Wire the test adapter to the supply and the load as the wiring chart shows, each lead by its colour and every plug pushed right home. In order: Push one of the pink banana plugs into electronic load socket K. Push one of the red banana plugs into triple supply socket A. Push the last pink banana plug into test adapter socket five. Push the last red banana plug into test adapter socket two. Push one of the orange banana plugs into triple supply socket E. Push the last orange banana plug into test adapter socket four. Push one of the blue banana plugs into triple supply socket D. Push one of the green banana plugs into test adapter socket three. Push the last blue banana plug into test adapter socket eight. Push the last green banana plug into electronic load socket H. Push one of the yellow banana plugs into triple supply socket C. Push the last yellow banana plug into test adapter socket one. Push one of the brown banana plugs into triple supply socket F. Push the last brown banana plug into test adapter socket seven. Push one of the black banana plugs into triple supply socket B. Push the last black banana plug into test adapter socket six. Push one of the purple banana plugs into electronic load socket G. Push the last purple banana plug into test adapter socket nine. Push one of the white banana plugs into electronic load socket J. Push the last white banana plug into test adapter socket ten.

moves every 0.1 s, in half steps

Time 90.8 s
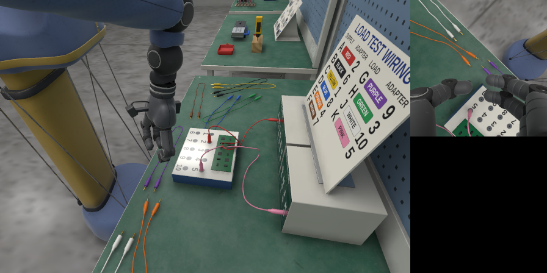C540 R459610363480597488445499583021t500478659i515521660m485520660e423483294

R479520475515422478500
R480520477518428483500
R482520478519434484500
R484518481516444488500
R487512486514456492500
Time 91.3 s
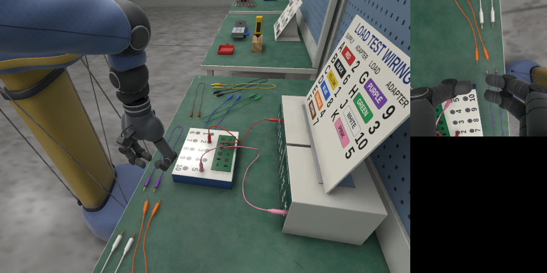C540 R456616357498600497406500535021t500478659i515521660m485520660e395490284

R493504492509474495500
R496500498503490498500
R499498503
hold
Rt500499500i500501500m500501500
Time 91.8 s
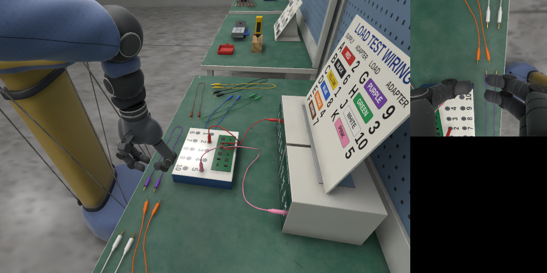C540 R455617356500600500404500528021t500478659i515521660m485520660e388491283

R491512501500496500500t500497500i500503500m500503500
R480534502500488500500
R467564503500480500500
R456590505501472497500
R452602505501468497500
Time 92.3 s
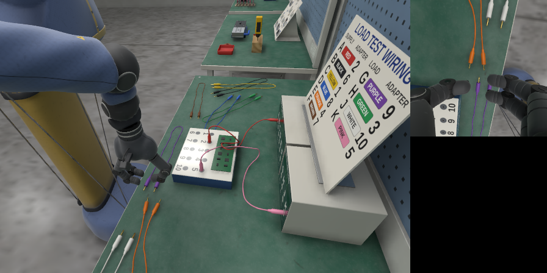C540 R448633356500600500401500510026t500475659i515524660m485523660e388495283

R453602502502470499500
R466588501502480499500
R483564503501490497500
R494540497
R498520489e485512497
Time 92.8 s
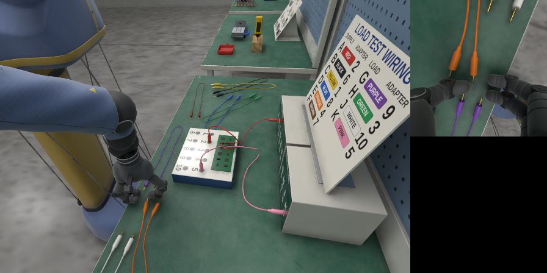C540 R442652355500600500400500497026t500475659i515524660m485523660e392501284

R500506479e466512494
R497500472e461506493
R499498466
R501498467
R504496472
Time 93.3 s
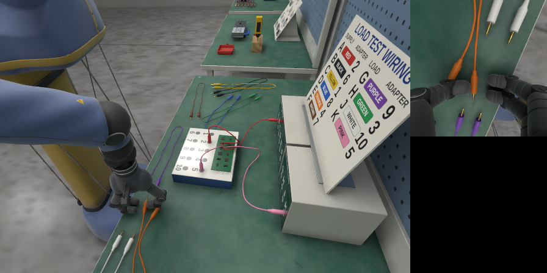C540 R443653347500600501400500497026t500475659i515524660m485523660e384502282

R508496479
R507496489t500501499
R503498498
hold
hold
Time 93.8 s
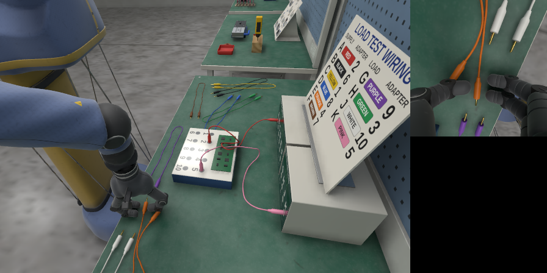C540 R444653345501600501400501497025t500476658i515524660m485523660e383501282

Rt500500501i500499500m500499500
R498498501t500504501i500495500m500495500
hold
Rt500504500i500495500m500495500
Rt500503500i500495500m500495500
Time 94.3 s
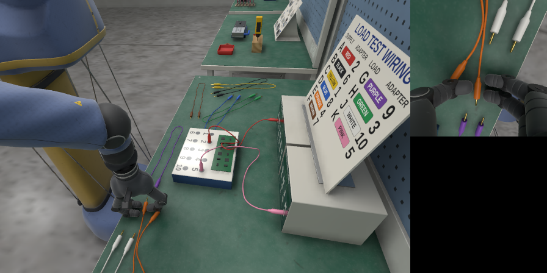C540 R444653345501600501400501497016t500479659i515518660m485518660e383501282

Rt500503500i500495500m500495500
Rt500504500i500495500m500495500
Rt500504500i500495500m500495500
Rt500504500i500495500m500495500
Rt500504500i500495500m500495500
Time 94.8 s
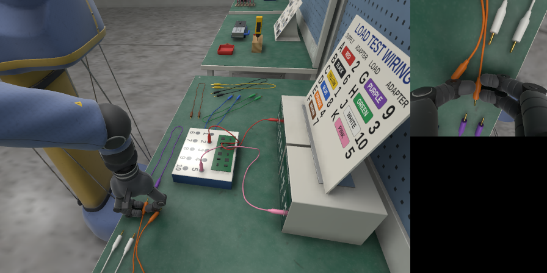C540 R444653345500600501400500497005t500484659i515511660m485511661e383501282

Rt500499500i500495500m500500499
Rt500503498i500498499m500498498
hold
Rt500505498m500496499
Ri500498499
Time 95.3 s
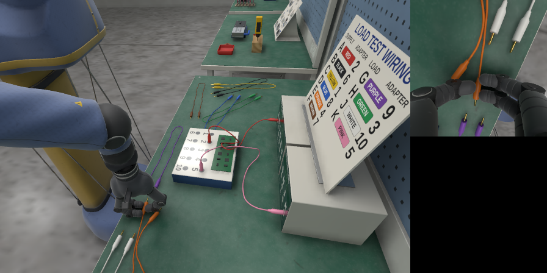C540 R444653345500600501400500498004t500484659i515510660m485511660e383501282

hold
hold
hold
hold
R501472509498502501500
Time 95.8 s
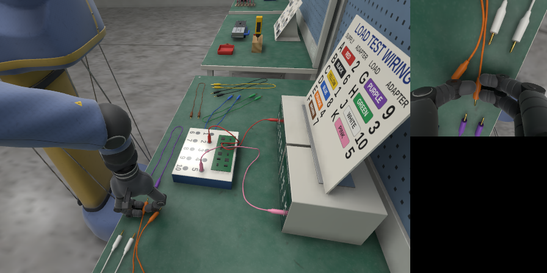C540 R444652345500600500400500498004t500484659i515510660m485511661e383501282

R508446514498504501500
R533430518500514500500
R563426516500526500500
R596430509501538502500t500505497i500496498m500495498
R618442503501546502500e578484515
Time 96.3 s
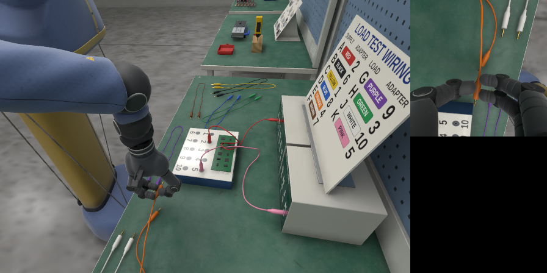C540 R461635347500600501402500521004t500484659i515510660m485511661e388499283

R626446501501550502500t500506496i500495497m500494497
R624446502500550500500
R619446502500548500500
R622444503499550498500t500508496i500494497m500493496
R622446507499550498500e585484531
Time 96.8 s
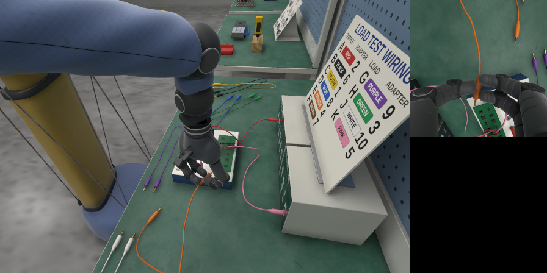C540 R495621347501600502423499563003t500485659i515510660m485511661e410495289

R620450515500552500500
R617454534500556500500t500509495i500493496m500492496
R608462555499558498500
R591476581499560498500t500510494m500491495e595498556
R573488601499560498500
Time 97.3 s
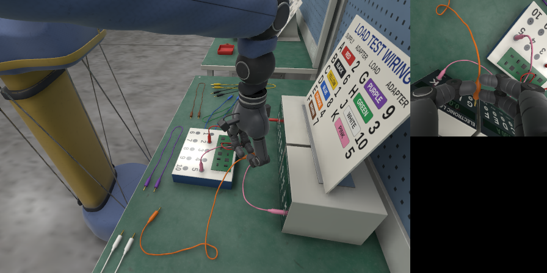C540 R524613361501600502466499594003t500485659i515510660m485511661e436492301

R554498617499556498500t500511494i500492495m500490495
R539506626499552498500
R531514628501548497500e577522564
R524526620501544497500t500512493i500490495m500489494e574526568
R518550589499534498500e557540557
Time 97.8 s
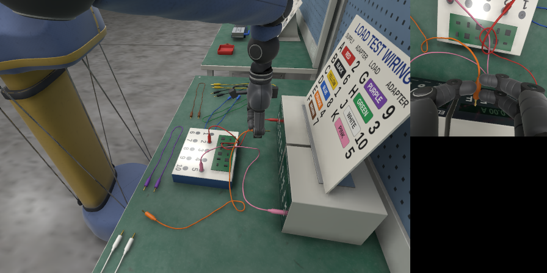C540 R534618393503600500511500599003t500485659i515510660m485511661e459497319

R511574558499522498500e540548544
R503588528501512497500e521552527
R500586507
R496572500
R497554499
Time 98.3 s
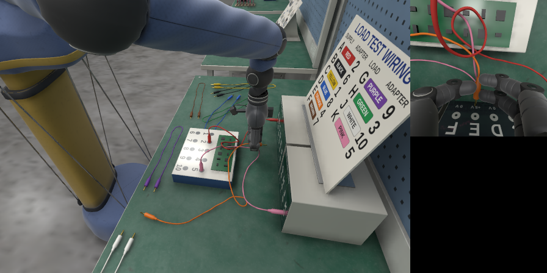C540 R536640399503600499519500598003t500485659i515510661m485511661e465509328

R497526499
hold
R498496501
hold
hold
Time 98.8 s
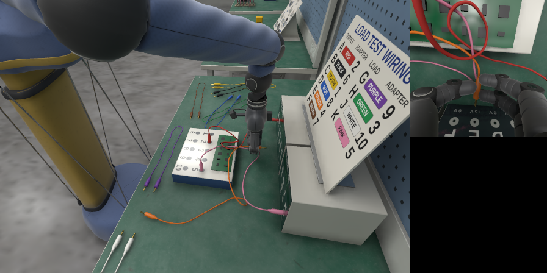C540 R536642399503600499519500598003t500485659i515510661m485511661e465512328

hold
R521494497502496503500
R543492491501494506500
R549494492501494506500
R539498496500494504500e524498530
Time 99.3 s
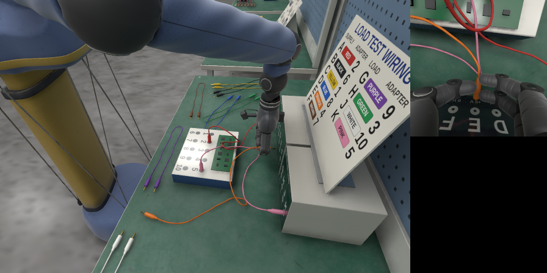C540 R544642397499600501515499599003t500485659i515510661m485511661e469511332

R526500497e521498525
R517498497
hold
R501496502
hold
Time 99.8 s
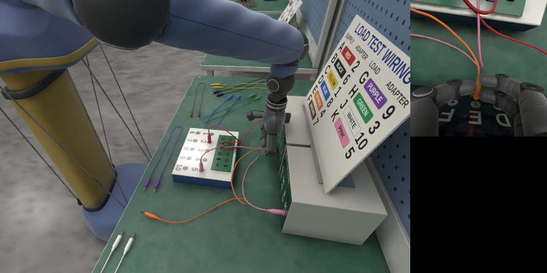C540 R547642396499600501514499599003t500485659i515509661m485511661e471511335

hold
hold
R501496502499500498500
R504496500499500494500
R507496500498500492500
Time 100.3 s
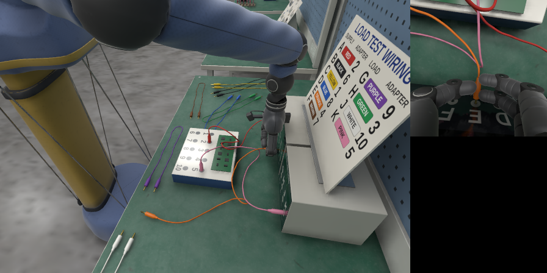C540 R548643396501600500514500599003t500485659i515509661m485511661e471511335

R509496499
R512496500
R513496499
R513494499
R515494498
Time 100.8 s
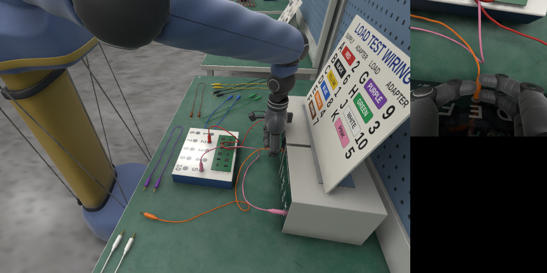C540 R551642396502600499514500599003t500485659i515509661m485511661e471511335

R518496499
R518496499
R518496499
R498498501
R498496501
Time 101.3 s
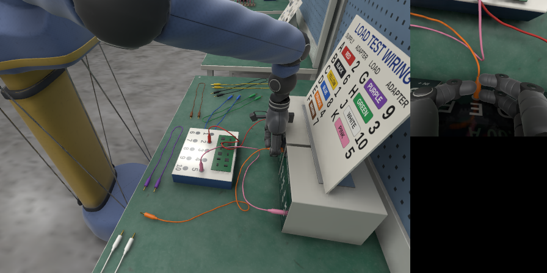C540 R551642395503600499514500599003t500485659i515509661m485511661e471511336

hold
hold
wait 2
R498496501
hold
hold
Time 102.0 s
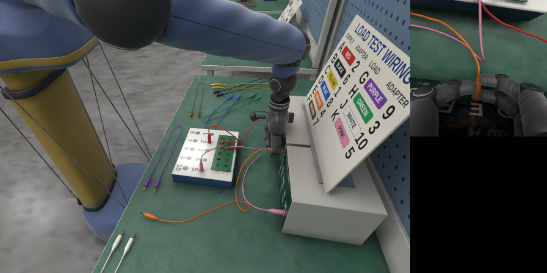C540 R551642395503600500514500599003t500485659i515509661m485511661e471511335

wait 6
Rt500506496i500495497m500494497
Rt500499500i500499500m500499500
Rt500498500i500502500m500501500
Rt500497500i500503500m500503500
Rt500496500i500505500m500504500
Rt500495500i500509500m500508500
Rt500498499i500507499m500506499
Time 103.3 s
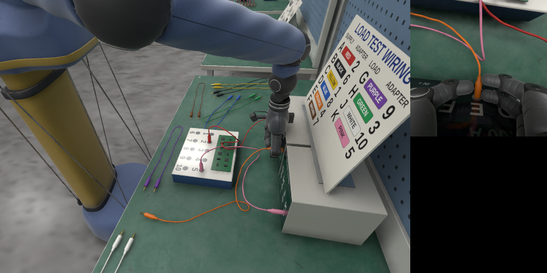C540 R551642395503600499514500599015t500479659i515516661m485517661e471511335

Rm500503499
hold
hold
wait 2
R499472503t500498500i500502500m500502500
R497446502
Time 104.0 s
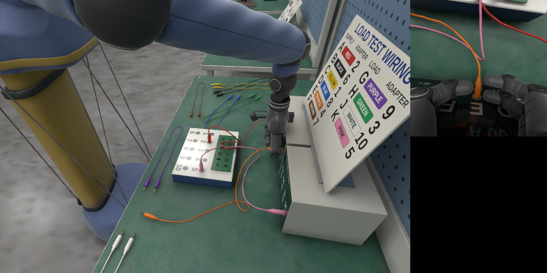C540 R551641395503600500514500599017t500479658i515519660m485519660e471510335

R488418503500502500500i500501500
R476400502
R462386502500496500500e474444464
R449386495500484500500e469442458
R432408479498458501500e457448451
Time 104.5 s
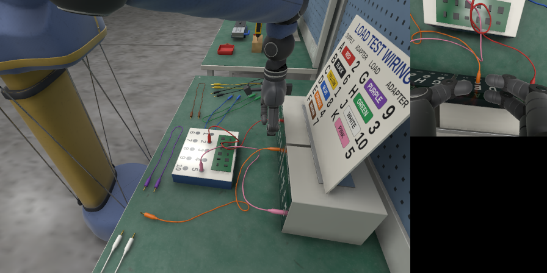C540 R544614395504600500510500600020t500478658i515521660m485521660e464497325

R420436466499434503500e444460440
R412462457499424503500
R404490452499422503500
R403496450499420503500
R402500451498420504500
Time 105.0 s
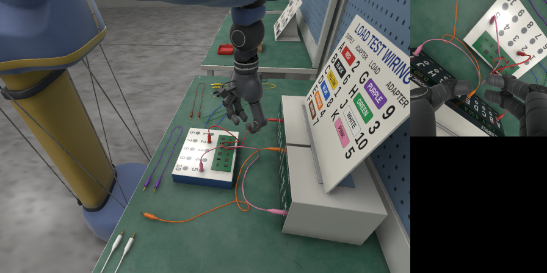C540 R521606383504600502445500583020t500478658i515521660m485521660e445490308

R402498451498422504500e423494448
R403498453499422503500e418492451
R403498453499422503500e415496450
R402498451499422503500e409504451
R403496450498422501500e408500457
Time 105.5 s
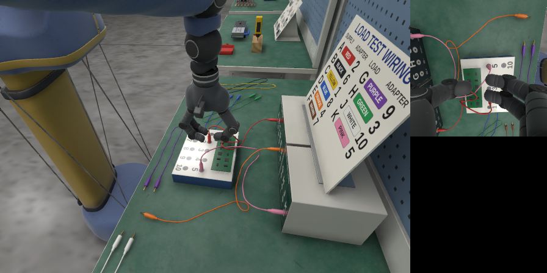C540 R495605369501600502403500524020t500478658i515521660m485521660e422488294

R402502451497422502500
R403498453498422501500
R404498452498422501500
R403498450498422501500
R404502452498422501500
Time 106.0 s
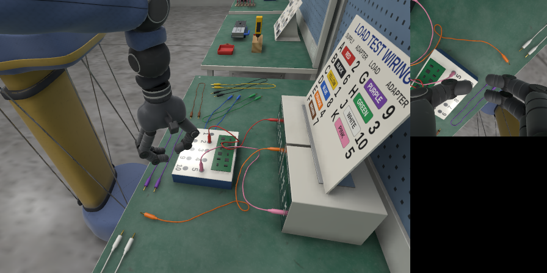C540 R468606355500600501412500452020t500478658i515521660m485521660e394491284

R407514455498422501500
R410524458498422501500
R418534460498426501500
R430538464499434498500
R445532474500450500500
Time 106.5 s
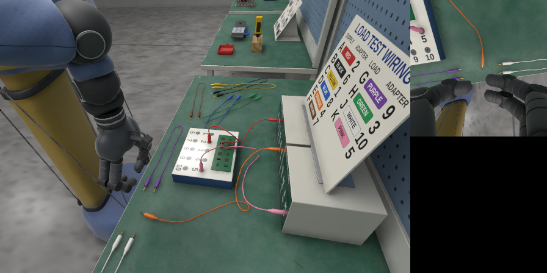C540 R445614343500600500465500406020t500478658i515521660m485521660e366495280

R462522483500466500500
R482510492500482500500
hold
hold
R505516501498504501500
